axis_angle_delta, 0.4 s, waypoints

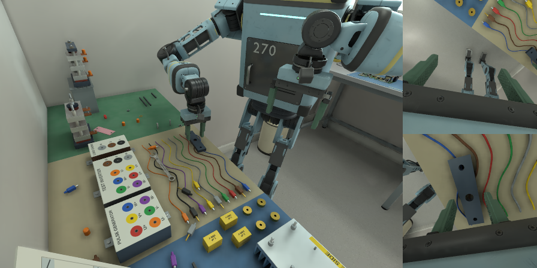R 374 -161 35, 0 0 -100, 90 -44 0, 51. L 393 180 268, 0 0 -100, 0 -100 0, 110. Base. Camera 927 285 529, -66 -49 -56, -62 78 4

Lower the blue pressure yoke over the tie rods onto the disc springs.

right position: 0.0 0.0 -1.9; rotation: 0.41 -0.91 0.04 0.1
left position: 0.0 0.0 0.0
base: 0.0 0.0 0.0
